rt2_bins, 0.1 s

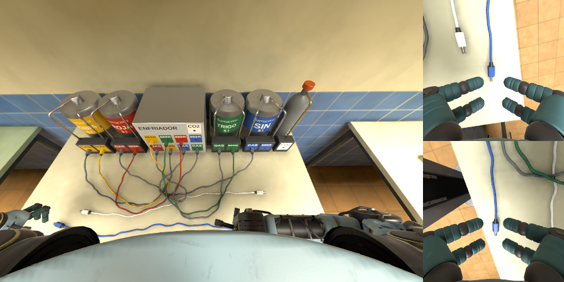R 139 -101 85, 0 0 -100, 97 -22 0, 26, tips 19 -21 109, 19 21 109, -19 21 109, -19 -21 109. L 155 655 86, 0 0 -100, -97 23 0, 26, tips 19 22 109, 19 -21 109, -19 -22 109, -19 21 109. Base. Head 0 56. Camera 123 -2 716, 56 0 -83, 0 -100 0

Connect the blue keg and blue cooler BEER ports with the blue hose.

0 128 127 128 128 128 128 195 128 128 128 128 128 128 128 128 128 128 128 128 128 127 128 128 128 128 194 128 128 128 128 128 128 128 128 128 128 128 128 128 122 128 128 128
